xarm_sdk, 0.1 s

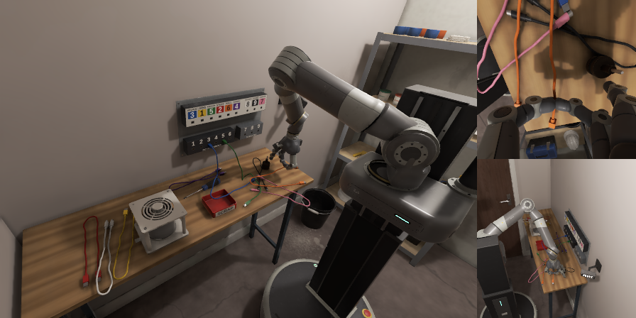R -70 -471 883, 0 -2 -100, -27 -96 2, 0, tips 0 -13 158, 30 94 176, 0 5 161, -30 95 177. Base. Camera 772 140 1562, -54 -64 -55, -79 61 7
arm.set_servo_cartesian([-69.6, -471.0, 882.6, 178.6, -0.2, -15.4])
arm.set_gripper_position(0)
arm.move_thumb(0.0, -13.0, 158.3)
arm.move_index(30.3, 94.5, 176.4)
arm.move_middle(0.0, 5.4, 161.3)
arm.move_ring(-30.3, 94.9, 176.5)
base.move(0.0, 0.0, 0.0)

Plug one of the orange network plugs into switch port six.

arm.set_servo_cartesian([-70.3, -471.5, 860.2, 178.4, -0.1, -15.4])
arm.move_thumb(0.0, 7.4, 143.1)
arm.move_index(30.3, 94.0, 176.5)
arm.move_middle(0.0, -26.4, 134.2)
arm.move_ring(-30.3, 95.2, 176.4)
